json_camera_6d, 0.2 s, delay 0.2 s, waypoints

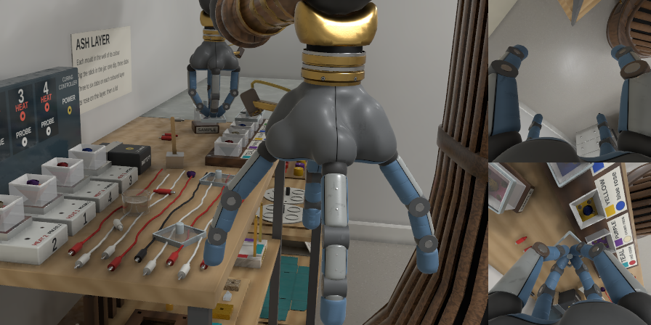R -82 -138 1569, -3 96 28, 13 28 -95, 9, tips 0 -14 178, 14 0 178, 0 14 178, -14 0 178. L 79 95 619, -3 96 27, 2 -27 96, 195, tips 0 110 179, 110 0 179, 0 -110 179, -110 0 179. Camera 399, 3 -96 -27
{"right": {"position": [-0.082, -0.138, 1.569], "rotation": [0.990, -0.004, 0.139, 0.135, 0.280, -0.951], "gripper": 0.009, "thumb": [0.000, -0.014, 0.178], "index": [0.014, 0.000, 0.178], "middle": [0.000, 0.014, 0.178], "ring": [-0.014, 0.000, 0.178]}, "left": {"position": [0.079, 0.095, 0.619], "rotation": [-0.999, -0.032, 0.016, 0.024, -0.273, 0.962], "gripper": 0.195, "thumb": [0.000, 0.110, 0.179], "index": [0.110, 0.000, 0.179], "middle": [0.000, -0.110, 0.179], "ring": [-0.110, 0.000, 0.179]}}

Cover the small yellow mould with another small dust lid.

{"right": {"position": [-0.018, -0.160, 1.598], "rotation": [0.992, 0.062, -0.108, -0.121, 0.271, -0.955], "gripper": 0.000, "thumb": [0.000, -0.007, 0.174], "index": [0.003, 0.000, 0.172], "middle": [0.000, 0.004, 0.172], "ring": [-0.003, 0.000, 0.172]}, "left": {"position": [0.078, 0.095, 0.619], "rotation": [-0.999, -0.032, 0.017, 0.025, -0.274, 0.961], "gripper": 0.195, "thumb": [0.000, 0.110, 0.179], "index": [0.110, 0.000, 0.179], "middle": [0.000, -0.110, 0.179], "ring": [-0.110, 0.000, 0.179]}}
